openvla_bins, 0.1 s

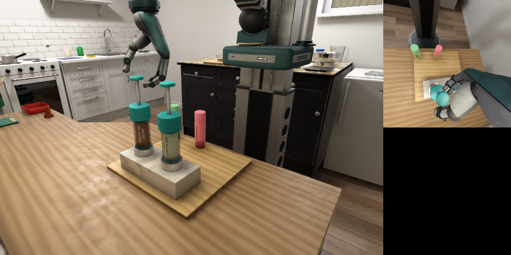R -130 -129 545, -59 75 31, 81 54 23, 41, tips 15 19 124, 24 74 125, 6 75 125. Base. Camera 365, -2 -92 -38

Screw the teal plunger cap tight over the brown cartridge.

128 128 128 128 128 128 94 128 132 128 128 124 128 128 125 128 128 128 128
